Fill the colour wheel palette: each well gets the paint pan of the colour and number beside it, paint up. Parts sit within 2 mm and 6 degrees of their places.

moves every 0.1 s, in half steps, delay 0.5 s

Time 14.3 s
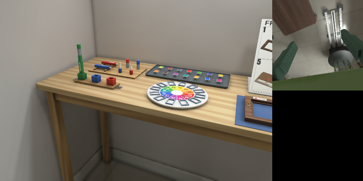C524 R403530273500600500542500591104e507419253

hold
B501500497
B503500490
B506500480
B509500469
B512500459
B515501450
B518502442
B520503435
B522504429
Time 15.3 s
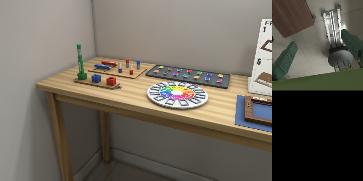C524 R404530283500600500545500589104e507419258

B523505425
B524506421
B525508419
B525510418
B524512419
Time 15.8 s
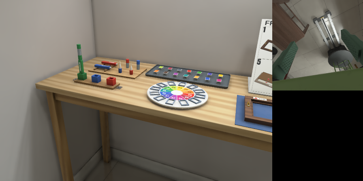C524 R413530335500600500563500578104e508419287

B522513422
B520513425
B517512430
B515512435
B513512443
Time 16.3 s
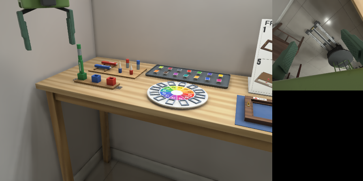C524 R442530402500600500583500556104e519419327

B511511451
B508509460
B506507469
B504504480
B502502490
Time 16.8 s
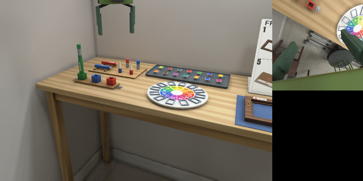C524 R482530448500600500595500532104e537420357

hold
hold
hold
hold
R504504510500504500460
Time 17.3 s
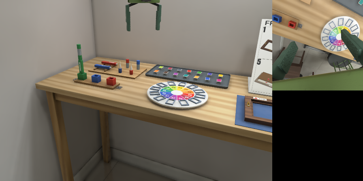C524 R503530464500600500598500521104e549419369

R510510521500508500460
R521522542500514500460
R530532559500520500460
R537544574500522500460
R539550581500522500471
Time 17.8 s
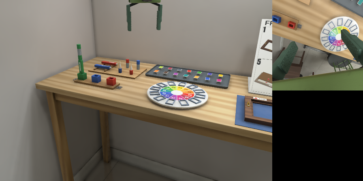C524 R503530464500600500598500521104e549419369

R542554584500522500500
R542558584500522500500
R540562580501522501500
R537568577501522501500
R534574571501522499500
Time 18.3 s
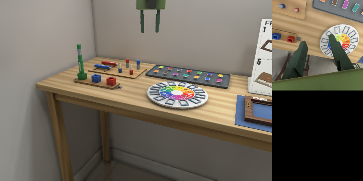C524 R510538478500600500600500505041e551428379

R531580566501522499500
R527586556500522500500
R524590548501522501500
R515584531503522500500
R507568515501522499500
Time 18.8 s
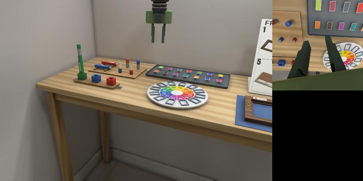C524 R521554500500600499599500484034e556449396

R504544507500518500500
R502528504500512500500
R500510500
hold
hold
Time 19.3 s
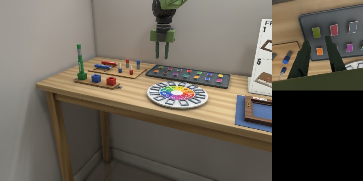C524 R527577512500600500593500464034e558471408

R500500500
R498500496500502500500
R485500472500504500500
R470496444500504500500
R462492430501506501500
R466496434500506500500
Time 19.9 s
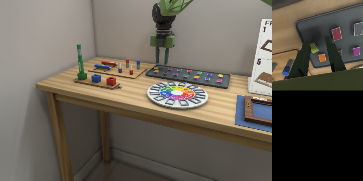C524 R528582512500600500591500457034e558475410

R482500458
R493500485
hold
hold
R500512500
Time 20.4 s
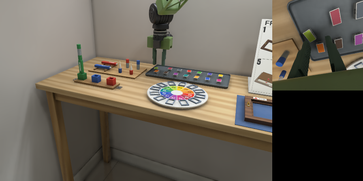C524 R522581503500600500589500455034e555466405

R500524500
R499530501
R499528501
R501522501
R501514501
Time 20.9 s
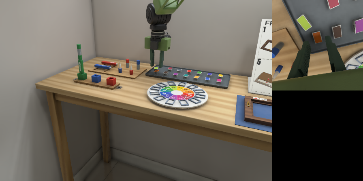C524 R520581497500600500588500453034e553462402

R500506500
hold
R500502500500500500479
R500500500
hold
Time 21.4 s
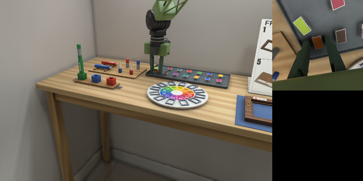C524 R520588498500600500588500453034e552466404

hold
hold
hold
R500498500500502500500
R500488500500506500500
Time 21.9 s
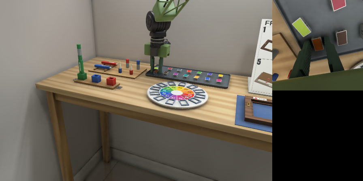C524 R520589498500600500588500453024e552466404

R503476497500512500500
R508466488500522500500
R516464474500530500500
R533470448500532500500
R548478427500534500500
R556484415500534500500
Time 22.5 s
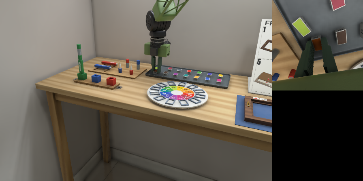C524 R520588498500600500587500452018e552466404

R556490412500534500500
R557496411497534500500
R560498411497534500500
R559500412499532499500
R557500411499532499500
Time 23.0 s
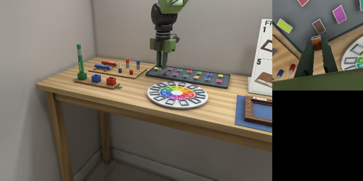C524 R526580487500600500572500431018e557451397

R556500412500534500500
R555502417500534500500
R546508428497534500500
R537514444497532500500
R525514463499526499500
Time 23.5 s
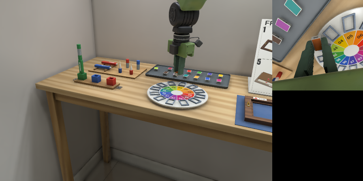C524 R541579464500600500547500412018e565432387

R514512477500518500500
R507510490500510500500
hold
hold
hold
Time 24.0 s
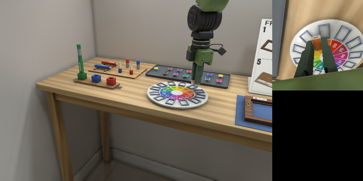C524 R554581443500600500518500402018e571422380

R499508501
R500518500
R500522500
R500516500
R499510501
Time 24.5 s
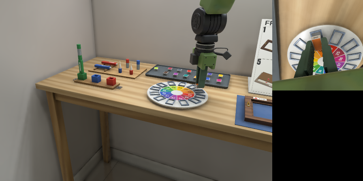C524 R556582440500600500509500400018e572422380

R500508500500500500510
R500504500500500500508
hold
hold
R500498500
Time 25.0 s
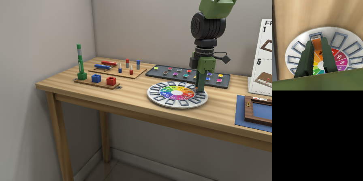C524 R556586440500600500509500400018e571424382

R500490500
R499480501500502500513
R495474511500504500500
R486472526500506500500
R473476552500508500500
R459482575500508500500
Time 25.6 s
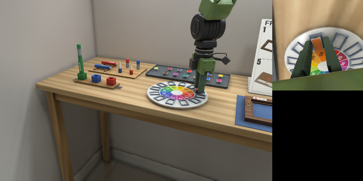C524 R556587440500600500509500400026e571425382

R453490587500508500500
R453494590500508500500
R451498592500508500500
R451502592500508500500
R451502592501506501500
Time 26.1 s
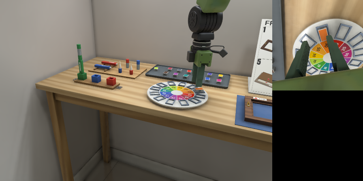C524 R553580446500600500505500400039e571423381

R453500590501506501500
R453500590503508500500
R451502592503508500500
R451502589501508501500
R454504586500508500500
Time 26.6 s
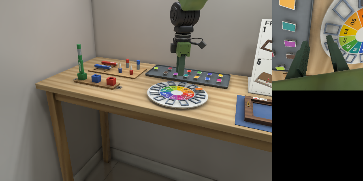C524 R541579470500600499498499400039e564436390

R461506573500508500500
R469508559501506501500
R481508540503506500500
R489508523
R495506509
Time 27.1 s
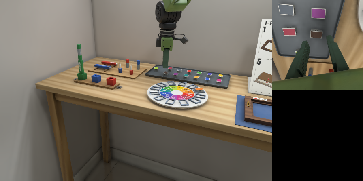C524 R528579494500600500491500400039e558456400

hold
R500500500
hold
R500502500
R500510500
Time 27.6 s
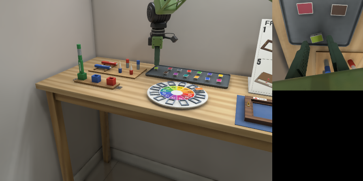C524 R521581508500600500485500401039e554472407

R500522500500502500500
R500528500
R500528500
R499520501
R500514503
R500506500
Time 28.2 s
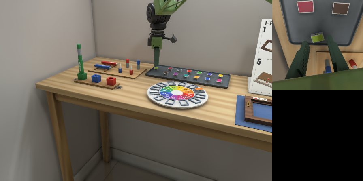C524 R521582509500600500485500401039e554473408

hold
hold
R500500500500500500484
hold
hold
